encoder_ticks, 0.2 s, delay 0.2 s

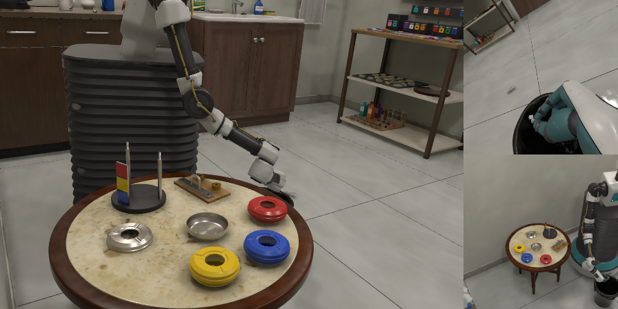R joints 26 9 49 80 -49 -20, 477 -113 356, -9 86 -51, 97 -4 -24, 0, tips 13 41 123, 17 51 124, 7 45 64, -10 43 57, -22 42 52. Torso joints 138. Base. Camera 7 -1468 1030, 21 90 -38, 98 -20 6
2348,2147,2611,2955,1486,1816,0,13,41,123,17,51,124,7,45,64,-10,43,57,-22,42,52,138,0,0,2048

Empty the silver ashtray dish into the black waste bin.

2348,2147,2611,2955,1486,1815,17,15,25,124,15,70,125,7,42,71,-10,40,65,-21,39,59,138,0,0,2048
